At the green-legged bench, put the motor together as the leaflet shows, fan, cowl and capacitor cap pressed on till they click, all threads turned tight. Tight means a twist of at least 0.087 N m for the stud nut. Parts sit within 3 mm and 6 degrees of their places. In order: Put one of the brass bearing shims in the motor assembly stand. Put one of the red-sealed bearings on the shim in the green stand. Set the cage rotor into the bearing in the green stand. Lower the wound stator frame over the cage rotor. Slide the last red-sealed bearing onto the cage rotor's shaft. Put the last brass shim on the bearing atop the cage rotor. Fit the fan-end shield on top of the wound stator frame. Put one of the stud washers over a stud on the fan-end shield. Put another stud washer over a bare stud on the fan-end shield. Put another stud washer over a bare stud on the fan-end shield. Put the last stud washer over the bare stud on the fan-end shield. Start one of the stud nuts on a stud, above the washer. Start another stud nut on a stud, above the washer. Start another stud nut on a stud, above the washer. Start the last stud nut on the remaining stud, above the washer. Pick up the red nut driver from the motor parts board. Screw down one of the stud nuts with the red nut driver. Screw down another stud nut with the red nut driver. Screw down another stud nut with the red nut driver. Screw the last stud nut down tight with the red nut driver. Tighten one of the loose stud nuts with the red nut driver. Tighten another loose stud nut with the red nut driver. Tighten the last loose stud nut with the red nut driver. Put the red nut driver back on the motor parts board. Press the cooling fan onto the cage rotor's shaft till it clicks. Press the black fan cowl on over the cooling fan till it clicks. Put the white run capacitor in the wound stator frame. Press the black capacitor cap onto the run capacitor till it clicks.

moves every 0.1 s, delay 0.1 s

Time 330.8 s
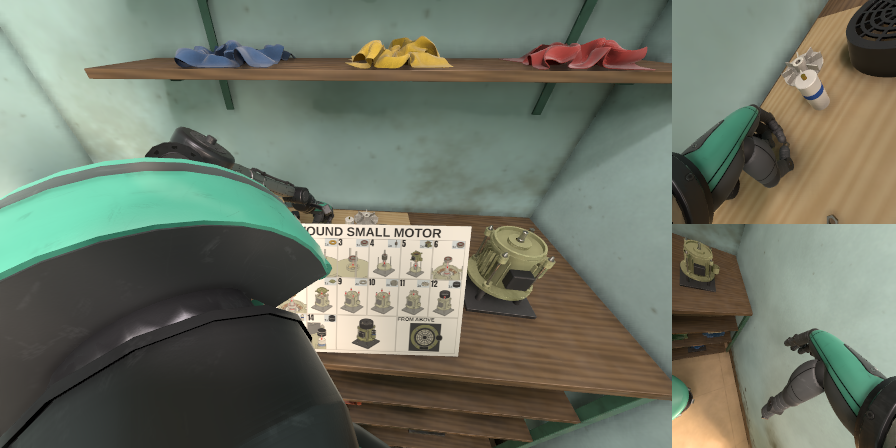C539 R609524184500600500576500565096t515488623i521606624m504606625r487607622l472604602e564536115 L492640421501600501442501418000t518464606i519444608m506457568r490460561l479460555e446541342 E557539

L522464495m500500497r500499498l500499498
L532462492
L541462490500501501500m500499497r500499498l500499498
L546465488
L550471485500501500500
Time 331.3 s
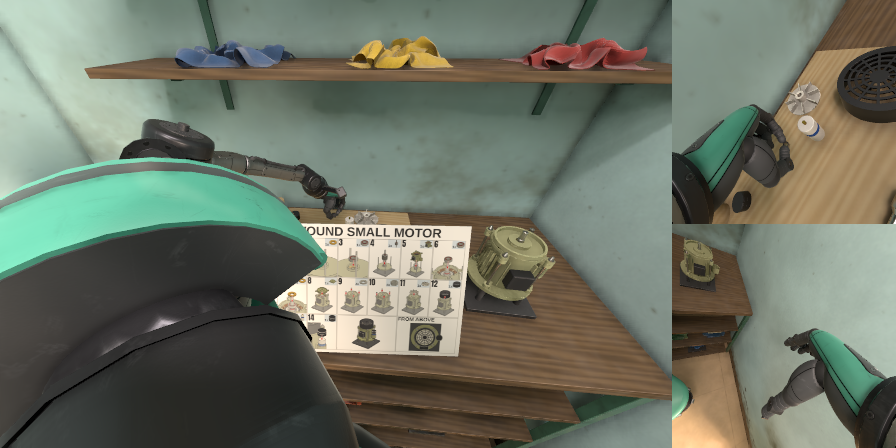C539 R609524184500600500576500565096t515488623i521606624m504606625r487607622l472604602e565536116 L505623418501600501442502418000t517464606i519444608m506456564r490459558l478459552e441537340 E557539

L552477482m500499499r499499499
L552481480500501500500
L552482479
L552482477e522498510
L551482476500501500500e525497509
